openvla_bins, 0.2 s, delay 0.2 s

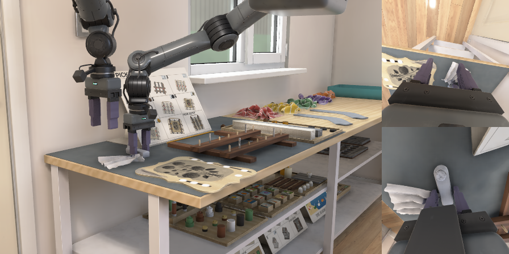R -168 75 1395, -1 98 19, 70 -13 70, 40. L -235 -11 1148, 0 98 19, -78 -12 61, 59. Base. Camera 354, 0 -98 -19

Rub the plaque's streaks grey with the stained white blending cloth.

128 111 125 128 127 128 218 128 128 128 128 128 128 161 128 128 128
